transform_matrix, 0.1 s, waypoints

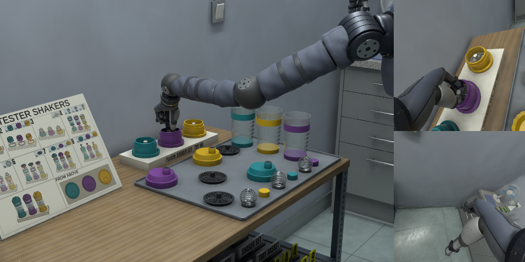R 588 -31 449, 0 0 -100, 100 0 0, 96, tips 15 -12 123, 21 106 124, 4 106 125, -13 107 122, -28 104 102. L 542 651 71, 1 0 -100, -100 0 -1, 2, tips 15 -38 124, 24 -53 125, 6 -58 125, -10 -43 56, -22 -41 51. Base. Camera -1439 1007 738, 93 -21 -31, -22 -98 0
right matrix: 0.000 1.000 0.000 0.588 1.000 0.000 0.000 -0.031 0.000 0.000 -1.000 0.449; gripper: 0.096; thumb: 0.015 -0.012 0.123; index: 0.021 0.106 0.124; middle: 0.004 0.106 0.125; ring: -0.013 0.107 0.122; little: -0.028 0.104 0.102
left matrix: 0.000 -1.000 0.010 0.542 -1.000 0.000 0.003 0.651 -0.003 -0.010 -1.000 0.071; gripper: 0.002; thumb: 0.015 -0.038 0.124; index: 0.024 -0.053 0.125; middle: 0.006 -0.058 0.125; ring: -0.010 -0.043 0.056; little: -0.022 -0.041 0.051
base: 0.000 0.000 0.000

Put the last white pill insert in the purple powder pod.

right matrix: 0.000 1.000 0.000 0.589 1.000 0.000 0.000 -0.031 0.000 0.000 -1.000 0.449
left matrix: -0.009 -1.000 0.005 0.542 -1.000 0.009 -0.002 0.651 0.002 -0.005 -1.000 0.070; gripper: 0.007; thumb: 0.015 -0.035 0.124; index: 0.024 -0.056 0.125; middle: 0.006 -0.061 0.125; ring: -0.010 -0.041 0.056; little: -0.021 -0.041 0.051
